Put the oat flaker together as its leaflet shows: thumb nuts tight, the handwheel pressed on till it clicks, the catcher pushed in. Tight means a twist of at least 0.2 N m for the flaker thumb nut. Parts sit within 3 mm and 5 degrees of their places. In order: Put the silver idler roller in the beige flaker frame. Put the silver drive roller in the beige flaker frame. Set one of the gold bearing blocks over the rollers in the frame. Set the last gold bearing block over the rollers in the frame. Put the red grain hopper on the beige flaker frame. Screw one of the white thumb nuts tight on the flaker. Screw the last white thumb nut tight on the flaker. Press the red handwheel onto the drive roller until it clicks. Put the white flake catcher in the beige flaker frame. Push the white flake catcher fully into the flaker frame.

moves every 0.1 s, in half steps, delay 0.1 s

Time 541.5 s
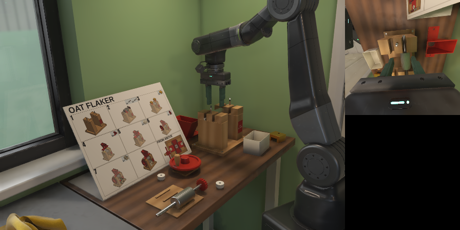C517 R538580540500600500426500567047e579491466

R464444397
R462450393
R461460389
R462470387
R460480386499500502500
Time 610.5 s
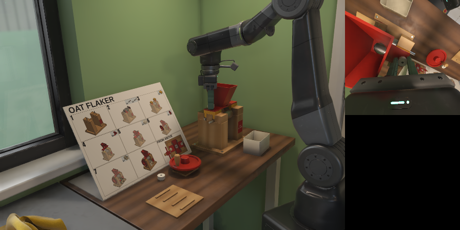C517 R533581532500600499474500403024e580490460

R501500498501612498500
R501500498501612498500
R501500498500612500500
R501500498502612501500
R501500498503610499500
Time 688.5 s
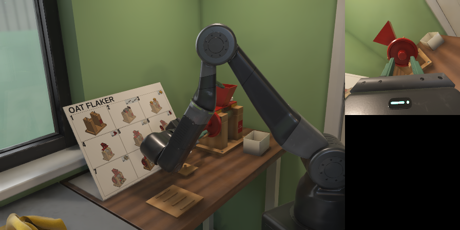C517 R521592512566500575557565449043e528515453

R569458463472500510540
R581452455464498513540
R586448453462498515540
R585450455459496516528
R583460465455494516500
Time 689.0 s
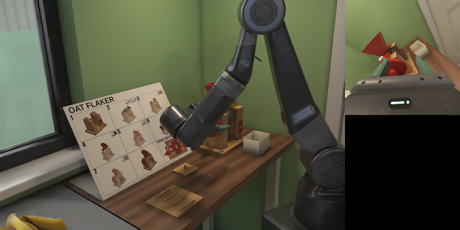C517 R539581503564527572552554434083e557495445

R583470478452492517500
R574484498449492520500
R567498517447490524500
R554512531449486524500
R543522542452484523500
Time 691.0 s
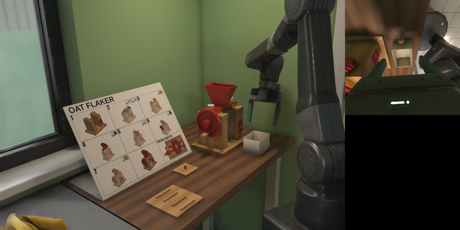C517 R581600534479594472579500439092e593492474

hold
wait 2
R499500497
hold
R499500497
hold
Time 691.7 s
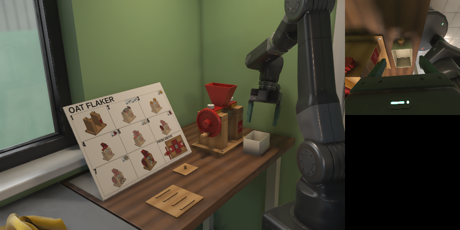C517 R581600534479594473579500439092e593492473

hold
R499526497
R498552495500498500500
R496566494
R496564494
R498550495
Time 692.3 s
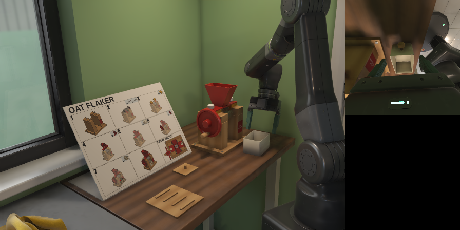C517 R581610533479594472580500440092e592494479

R500534496
R499516497
hold
hold
R501498498501500498460
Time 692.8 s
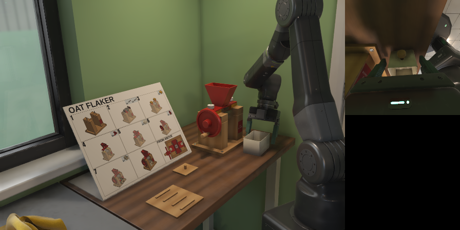C517 R580618533479594472580500440092e590496484

R501500498500500500460
R499500497500500500460
hold
R501498498500500500460
R501498498500500500460
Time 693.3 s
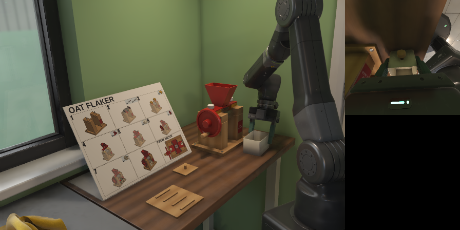C517 R580618532480594472580500440068e590496484

R501496498500500500490
R501480498502500501490
R500464500502500501490
R499458497500500500500
R499462497
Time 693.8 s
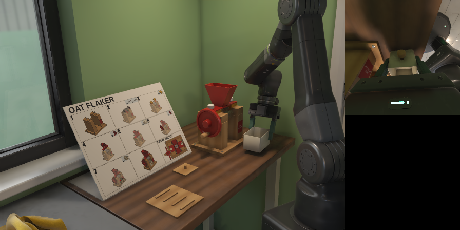C517 R580613532480594473580500440068e591495481

R500476500
hold
hold
hold
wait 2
R497498492502518496500
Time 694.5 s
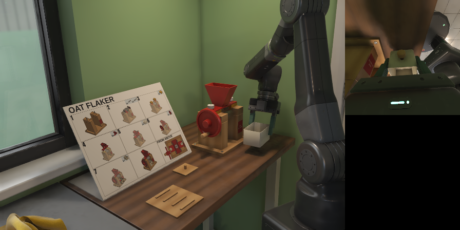C517 R580609533480594473580500440068e592493478

R495496485503540493500
R494494478506560490500
R491494475506572490500
R489494474506578492500
R489494474506582496500
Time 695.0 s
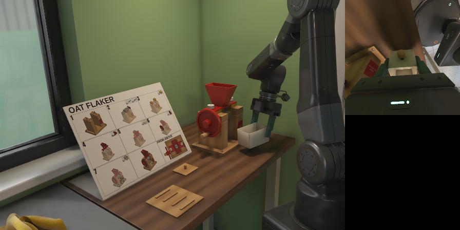C517 R578609527477597490534498406068e594489464

R489492474504582500500
R491492475506582502500
R491494475504582506500
R491494475504578510500
R489498478504568512500
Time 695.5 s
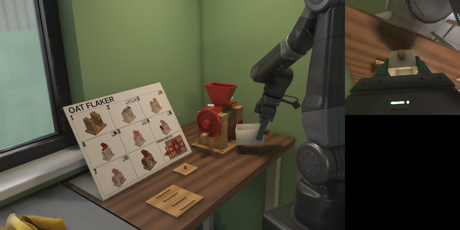C517 R576607521475596512465502406068e597487449

R489506485504556512500
R486522497501536509500
R484532507500518506500
R491524507
R497508501
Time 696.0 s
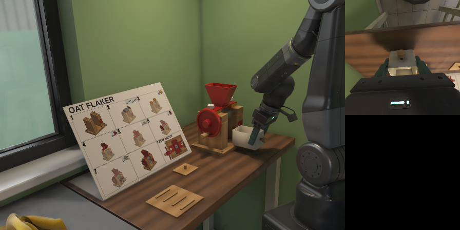C517 R572612520474594522433499425068e597487446

hold
hold
R493498506
R489500511
R487500512
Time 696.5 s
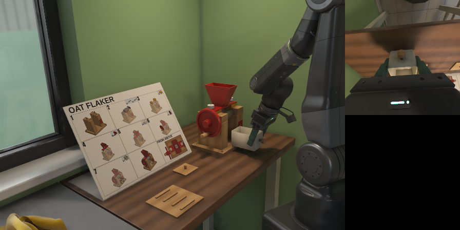C517 R571613521474594523434500425068e597487448

R487500512
R488500513
R488500513
hold
hold
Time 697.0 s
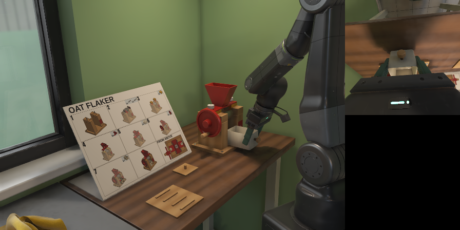C517 R568613524474594522434500425068e594487452

hold
R487498510
R476498522
R469500528
R469500528
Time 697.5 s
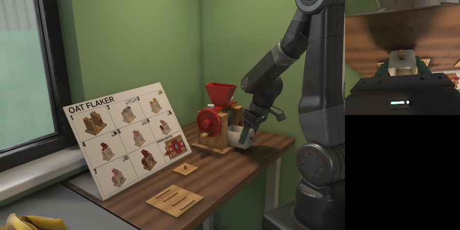C517 R565613527474594522434500425068e593487454

R470500526
R473500524
R480502518
R487506512
hold
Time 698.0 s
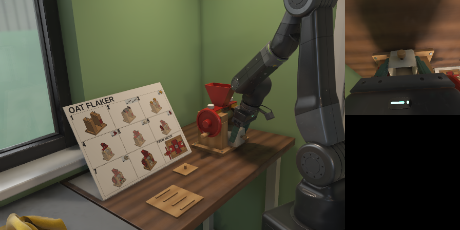C517 R557614534474594522434500425068e588489461

R498500499
hold
hold
R500500500500500500514
hold
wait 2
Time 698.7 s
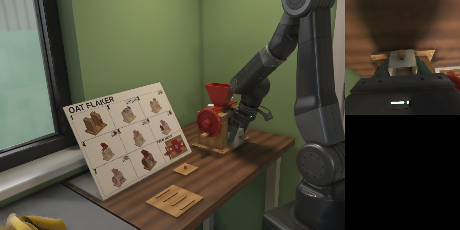C517 R557614534474594522434500425068e588489462

hold
hold
R503498497
R513496488
R524496479
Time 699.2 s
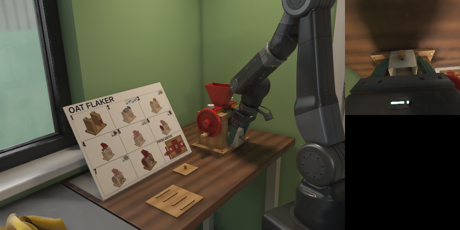C517 R558614533474594522434500425082e588489461

R528496475
R524498478
R514498486
hold
hold
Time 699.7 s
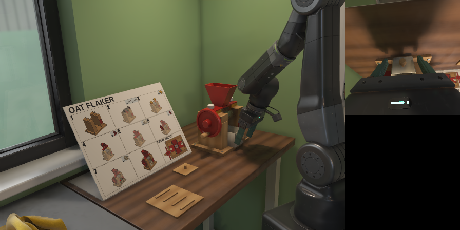C517 R563614529474594523434500425082e591488457

hold
R500500500500500500460
R500500500500500500460
R500500500500500500460
hold
R501498498
R501498498500500500475
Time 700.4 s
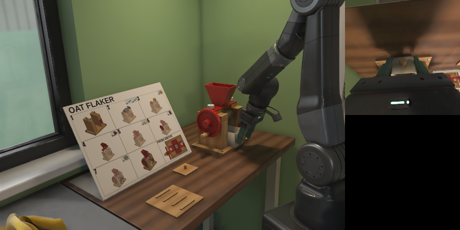C517 R563614529474594522434500425050e591488457

hold
hold
hold
R500500500500500500504
hold
hold
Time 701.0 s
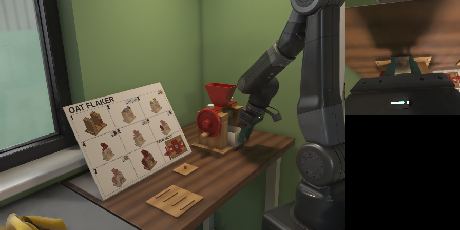C517 R563614529474594522434499425036e591488457

R494500504
R482498517
R473498524
R473500524
R477500519
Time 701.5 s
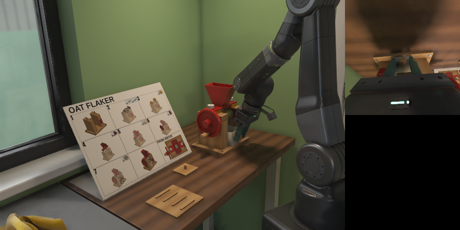C517 R559614532474594522434500425036e589489459

R483500515
R491500507
R497498503
R503496497502500501500
R513492490
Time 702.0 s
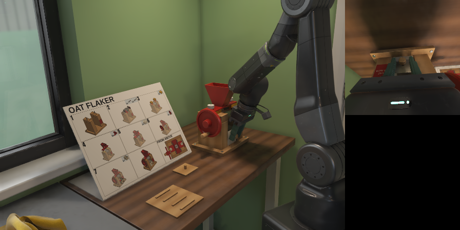C517 R556614535474594522433499425036e587489462

R520490482
R522490479
R515494485
R507496494
hold
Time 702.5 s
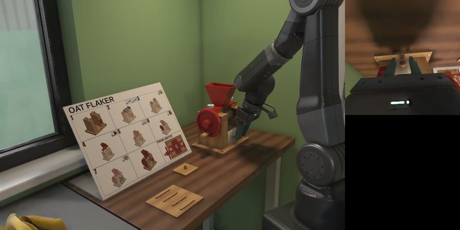C517 R560612531474594523434500425036e591488457

hold
R504472495500500500540
R510444491500500500540
R514420486500500500540
R514412486500500500540
R512422487500500500535
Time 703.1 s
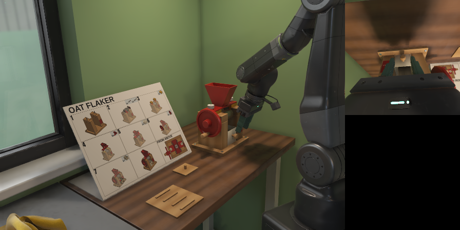C517 R562601530474594523434500425054e596487447

R509440493
R504468495
R501490498
hold
hold
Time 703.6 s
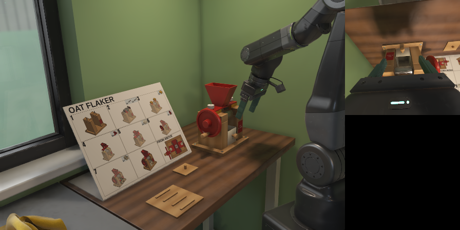C517 R564588528474594523434500425089e602486437

hold
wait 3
R499500502
hold
R500500500
hold
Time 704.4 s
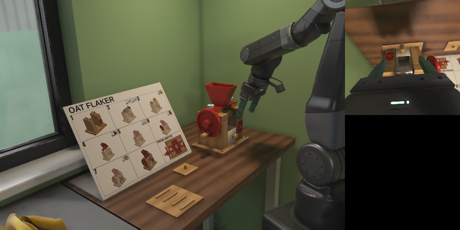C517 R564588528474594523434500425089e601486437

hold
hold
hold
hold
hold
